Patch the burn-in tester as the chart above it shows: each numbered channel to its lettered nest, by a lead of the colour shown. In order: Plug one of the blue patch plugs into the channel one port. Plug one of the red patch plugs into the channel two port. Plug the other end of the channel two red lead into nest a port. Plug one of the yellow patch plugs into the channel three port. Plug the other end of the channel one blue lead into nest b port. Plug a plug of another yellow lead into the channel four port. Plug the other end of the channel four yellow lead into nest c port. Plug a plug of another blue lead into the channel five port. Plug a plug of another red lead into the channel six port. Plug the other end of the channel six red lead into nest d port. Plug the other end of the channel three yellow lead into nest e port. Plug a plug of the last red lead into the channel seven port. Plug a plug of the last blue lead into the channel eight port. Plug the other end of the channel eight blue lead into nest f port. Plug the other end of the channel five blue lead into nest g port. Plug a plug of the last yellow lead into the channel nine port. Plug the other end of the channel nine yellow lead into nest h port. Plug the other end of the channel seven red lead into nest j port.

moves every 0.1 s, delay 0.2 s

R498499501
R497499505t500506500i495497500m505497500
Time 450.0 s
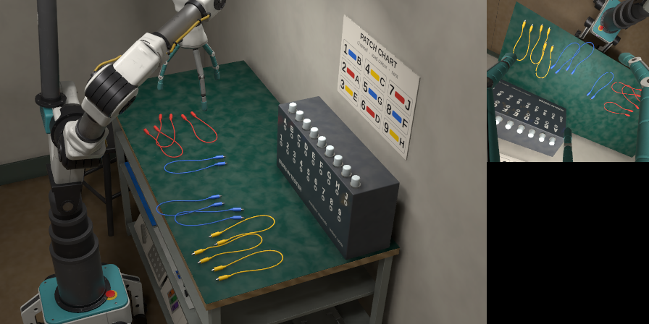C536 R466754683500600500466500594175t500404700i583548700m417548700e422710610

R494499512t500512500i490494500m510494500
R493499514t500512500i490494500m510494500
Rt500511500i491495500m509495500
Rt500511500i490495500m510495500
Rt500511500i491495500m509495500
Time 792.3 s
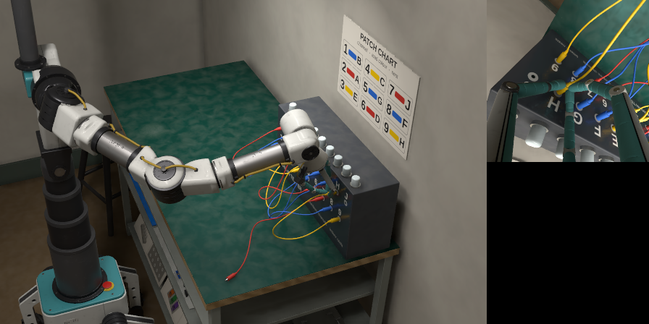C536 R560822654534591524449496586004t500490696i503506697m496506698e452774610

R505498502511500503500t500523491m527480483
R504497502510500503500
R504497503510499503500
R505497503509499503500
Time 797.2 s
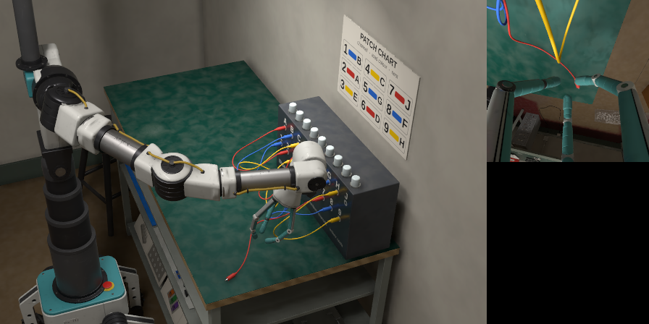C536 R511843630459591496507498400028t500480699i518510699m482510699e453774612

R476519492505456501500
R475520491504457502500
R473525490504460502500
R470531489503466502500
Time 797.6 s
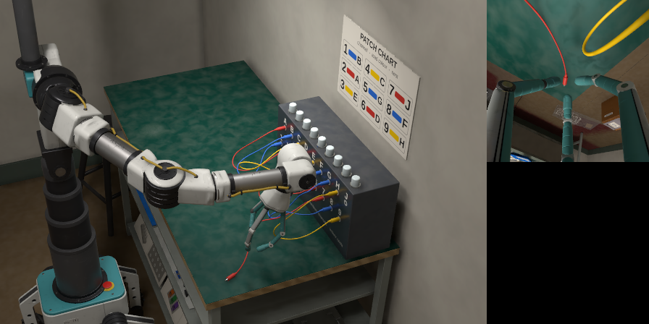C536 R505850626464591481552503414028t500480699i518510699m482510699e448775605

R472532489502477501500
R476529490
R484519494
R491510497
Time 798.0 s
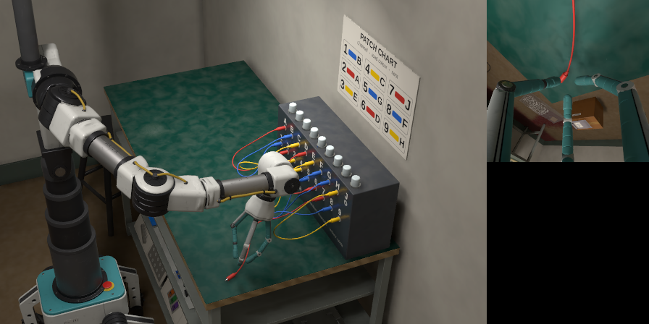C536 R496861621469591473575506434028t500480699i518510699m482510699e441776599

hold
R498500500500500500500
hold
hold
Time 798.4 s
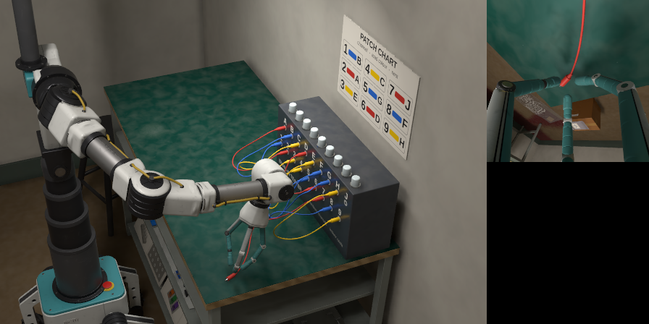C536 R495862621469591473576506435028t500480699i518510699m482510699e440776598

R496506498500504501500
R494514495500508501500
R494519495500508501500
R496518497
R498513499
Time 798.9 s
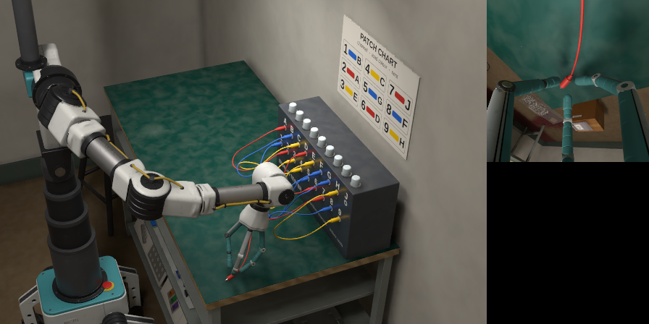C536 R494866620467591475572507431028t500480699i518510699m482510699e440778598

R499509500
R498506500i504502502
Ri507503503
Ri510504504
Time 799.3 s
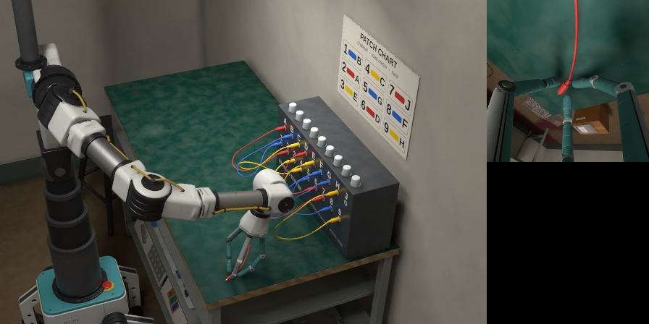C536 R494869620467591476570507429023t500480699i511507696m482510699e440779598

Ri512505505
Ri514505506
Ri515506506
Rt500502500i509503505m502499500
R497505499t500504500i503500503m504498500
R497507499t500504500i502500503m504498500
R496510499t500504500i502500503m504498500
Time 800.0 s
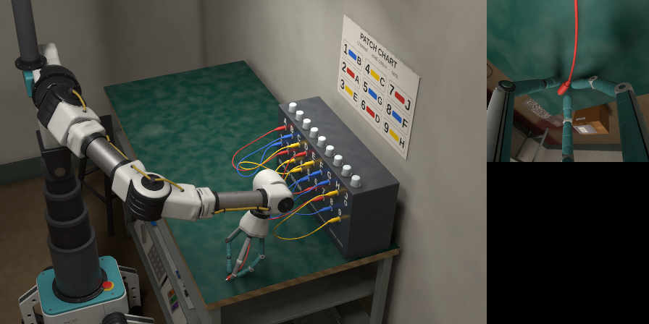C536 R494869620467591476570507429021t500481699i510507697m483509699e440779598

R496512499t500504500i503500503m504498500
R497513499500500500500i503499503m504498500
Rt500498501i507502503m504498500
Rt500502500i503499502m505497498
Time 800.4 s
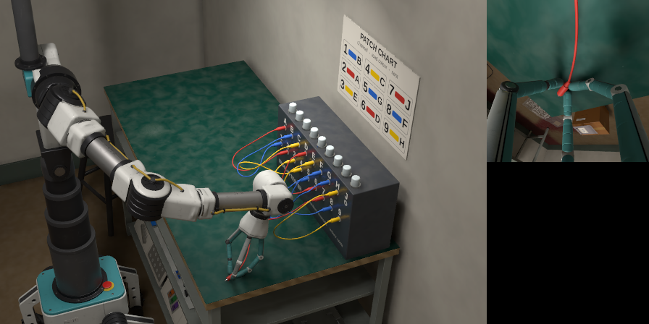C536 R493870620466591476570508429011t500485699i504505696m488507700e440779599

Rt500509497i494493498m514492494
R498512498t500517494i485488493m522487489
Rt500519494i483487492m522486489
hold
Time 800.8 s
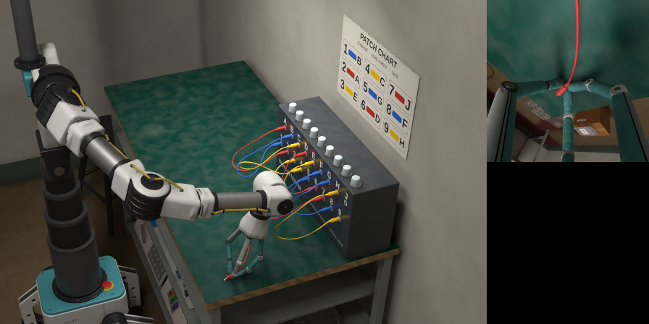C536 R493870620466591477570508429006t500486697i502504696m493505698e440780599

hold
R499501498499501499500
R500490498499503499500
R502472498499511499500
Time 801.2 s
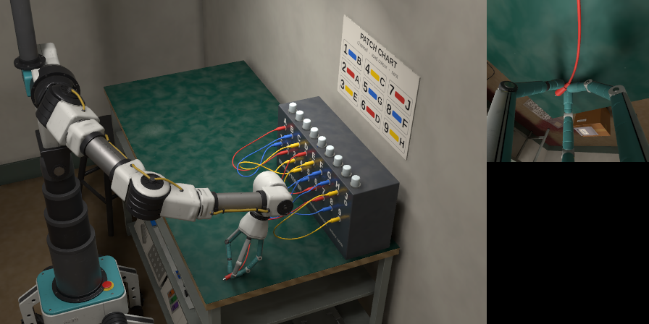C536 R493870620465591477570509429004t500487697i502504696m493505698e440780599

R504455499500521500500
R508448501501531500500t500512496i492492496m513491494
R512455502501537501500
R517465503502541501500
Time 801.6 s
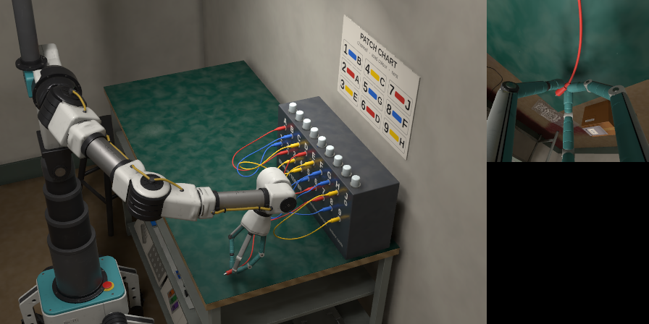C536 R495858620461591486552509415005t500487698i502504696m493505698e440777598

R520473504502542501500
R521477503502543500500
R520479503502542499500t500513496i490491495m514490493
R520480503502543499500t500515495i487490494m517489492
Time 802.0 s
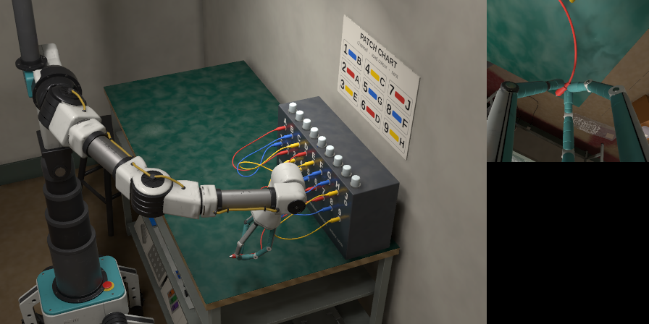C536 R500851622459591504514511402005t500487698i502504696m493505698e442776600

R519480503502543499500t500517494i485488492m519487490
R519480504502543499500t500512496i491492496m513491494
R518480504502543499500
R518480505501543498500
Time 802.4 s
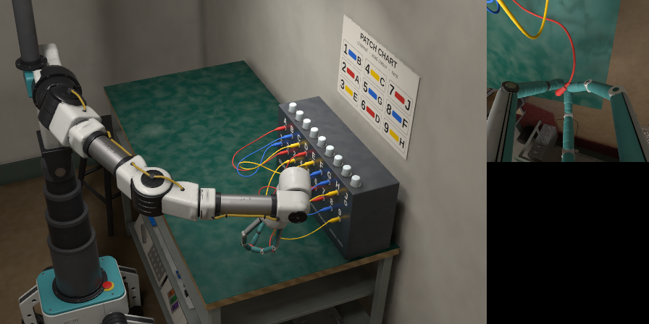C536 R508845624466591524468513406005t500487698i502504696m493505698e442775599

R518480505501543498500
R518480505501543498500
R518480506502543498500
R517480506501543498500
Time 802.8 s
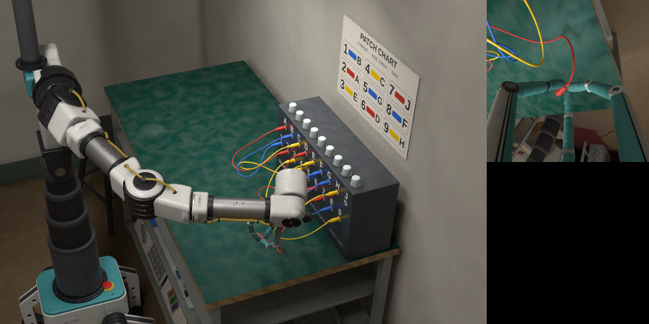C536 R515839626482591537429515431005t500487698i502504696m493505698e437774594

R517479507501543497500
R516479508501543497500
R517479508501543497500
R517479509501543498500
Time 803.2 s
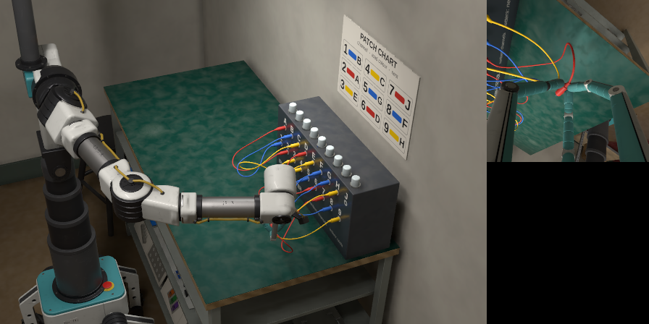C536 R523833628506591541405518476005t500487698i502504696m493505698e430770588

R517480510500543498500
R517480510500543498500
R518480511499543497500
R518479511499543497500
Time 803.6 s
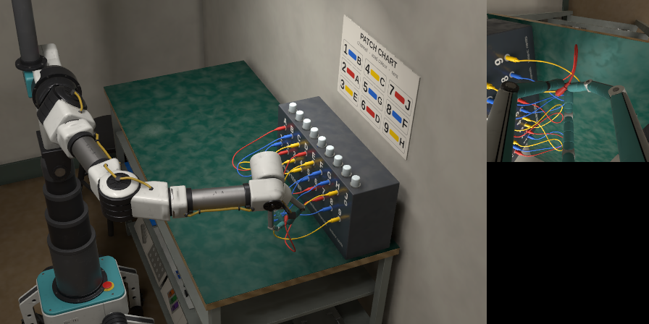C536 R530828630524591534403520515005t500487698i502504696m493505698e425766584

R521480512499543498500e510499506
R528483515499543498500t500514495i490491494m514490493e525504516
R537489519499542498500t500512496i491492495m512491494
R547497523498537499500t500514495i488490494m515489493
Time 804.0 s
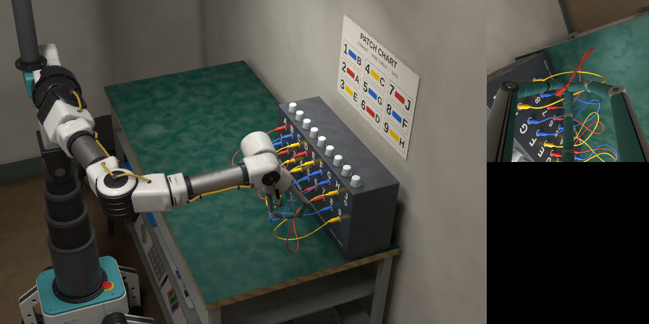C536 R537822632538590518421522557005t500487698i502504696m493505698e427765586

R553502525498530499500t500513496i491492496m512491494
R548504523499519499500
R538502518499511499500t500515495i489490495m515489493
R523500511t500517494i486489493m517488492
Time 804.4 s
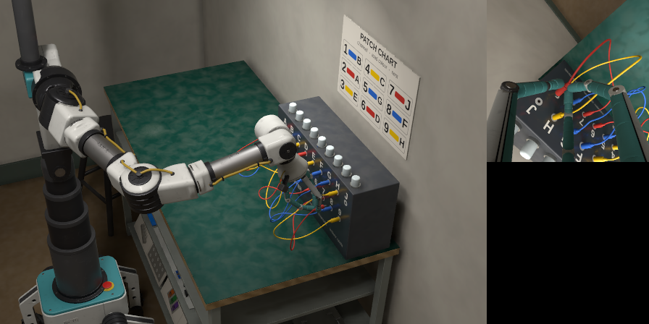C536 R554822638543590503445523580005t500487698i502505696m493505698e442769598

Rt500512495i491492495m512491494
Rt500512496
hold
Ri492491496
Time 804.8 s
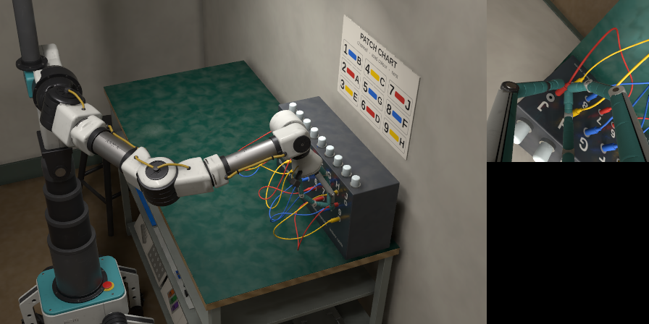C536 R560823641543590500449524582005t500487698i502505696m493505698e447770604

hold
Rt500515494i489490494m516489492
R501498501t500517494i486489493m518488491
R503498502501502500500
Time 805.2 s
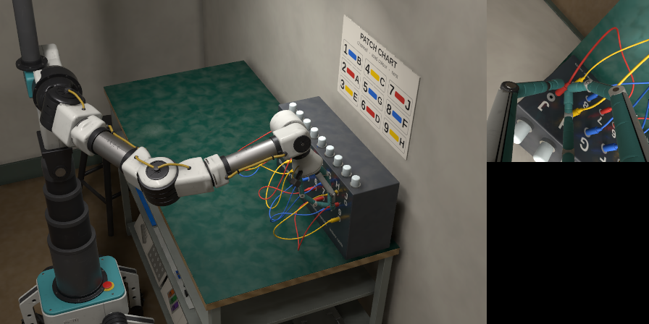C536 R560823641543590500449524582005t500487698i502504696m493505698e447770604

R505497503t500517494i486488493
R505497504501503500500m518487491
R506498503
R505498503
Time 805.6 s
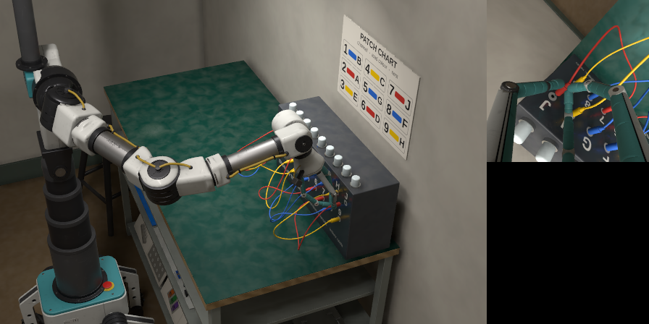C536 R562823641543590500450523584004t500487698i502505696m493505698e449770605

R505498503502500500500
R505498502504500501500
R505497501506500502500
R505497501508500503500t500518493i484487491m520487490
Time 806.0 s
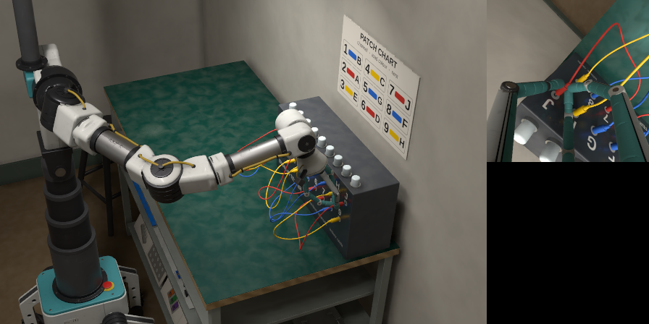C536 R563823642543590501451522584004t500487698i502505696m494505698e450771607

R505497501509500503500t500521492i481485489m522485488
R504497501511500503500t500523490i477483487m525483486
R504497502511500503500t500524490i475482485m526482485
R504498502511500504500
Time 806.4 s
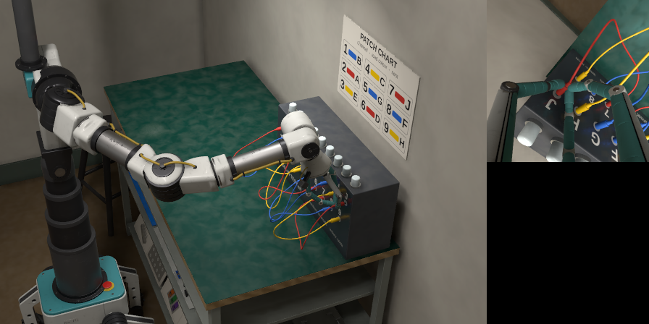C536 R564822642539592510451512586004t500488697i503505696m495506698e451771609

R505498502510500504500i476482486m525481485
R505498502511500504500
R505498502511500503500
R505498502511500503500
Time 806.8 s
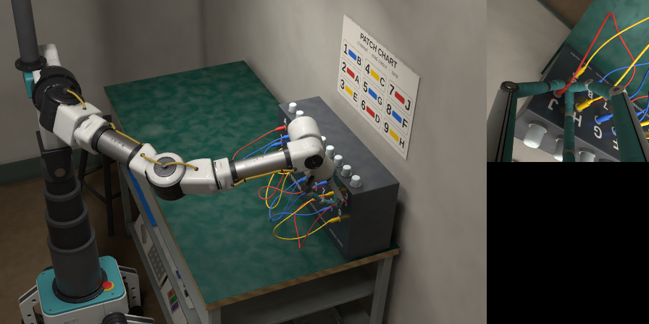C536 R565822642534592520451500587004t500489697i503505696m495506698e453771611

R506499502510500503500
R506498502510500503500
R506499503510499503500
R506499503510499503500
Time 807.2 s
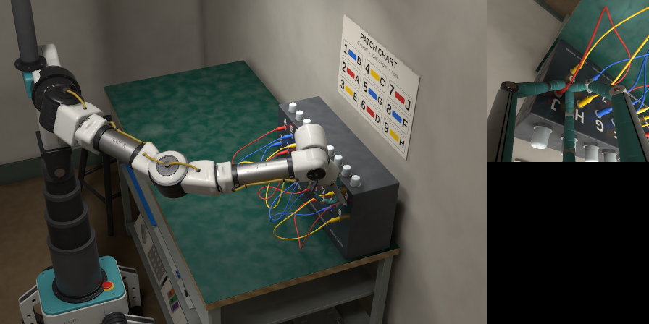C536 R565822642530590531451486586004t500489696i504506696m496506698e455771614

R506499503510500502500
R506499504510500502500
R506498505509500502500t500522492m526481484
R504497504507500502500
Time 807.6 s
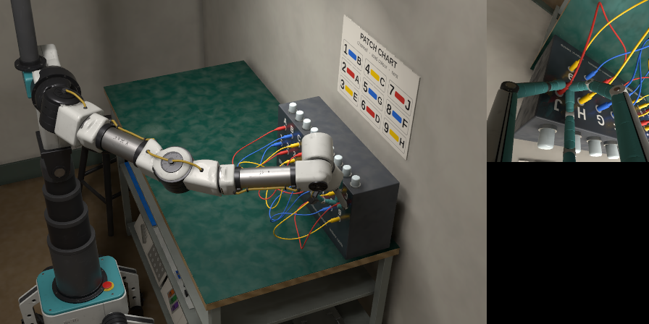C536 R566822642527588539452477584004t500489696i504506697m496506698e457771618

hold
hold
hold
hold
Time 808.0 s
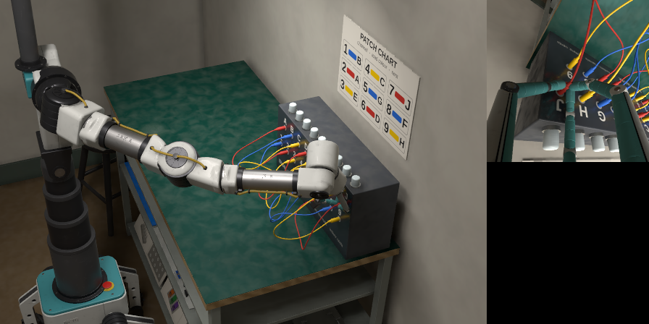C536 R566822642524586544452471583004t500489696i505506697m497507698e460769621

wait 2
R499497504t500511496i486491493m512490493
R495497503t500501500i500500501m500500501
Rt500499500i501500500m499500500
R495497502501500499500t500499500i501500500m499501500
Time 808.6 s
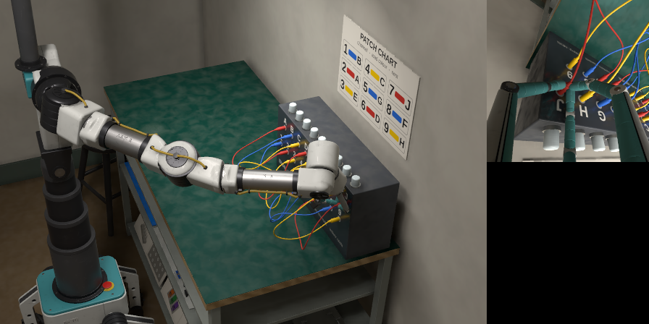C536 R566822642525586544452471583005t500489696i505506697m497507698e459770620

Rt500499499i501500499m499501499
Rt500499500i502501500m498501500
Rt500494501i508503501m491503500
Rt500491502i509503502m489503501
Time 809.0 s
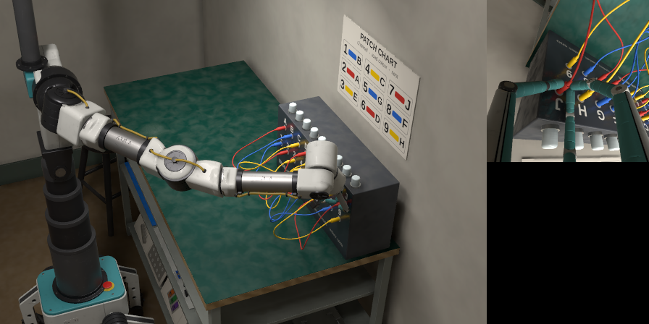C536 R566822642525586545452471583010t500486697i507507697m495508698e458771618

Rt500491502i508502502m491502501
R497498501t500497501i504501501m493501501
R495493500t500494501i507504501m486504502
R491485499t500491500i510506500m480506501
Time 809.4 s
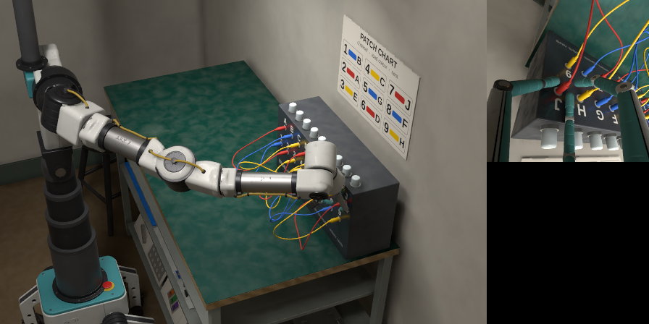C536 R566822642525586545452471583027t500476699i516510699m488511698e458771618

R480476494500500499500t500493500i509505500m479507501
R464471488499501497500m482505501
R448468481498503495500m491503500
R435466476496505491500m504499500
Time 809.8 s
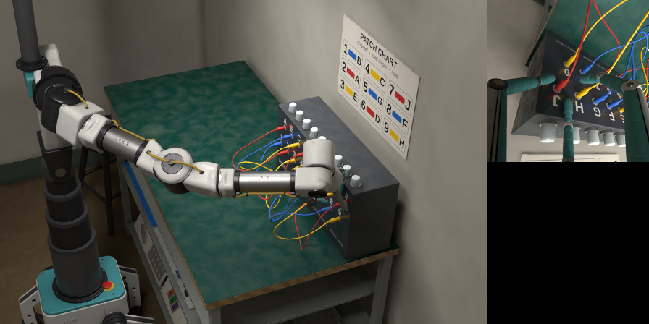C536 R563817641526585545452471583052t500468699i526515699m468517699e453771611

R429464476495506488500m508498500
R427464478493507486500m508498500
R428464481493507484500
R430465484492508484500m502499500
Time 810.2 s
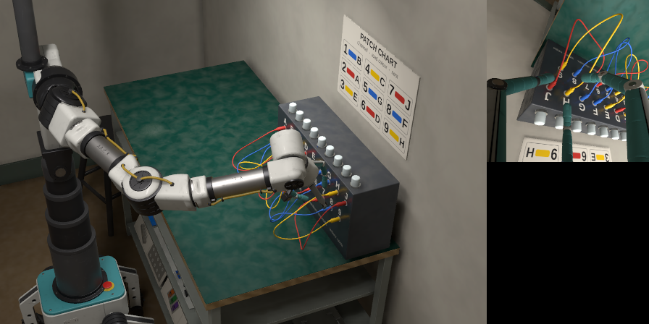C536 R545808633538584539455480587052t500468699i527516699m470517700e428767586

R437469486493507486500e411420473
R448475489494506489500e427438486
R462484491496504492500
R478491495
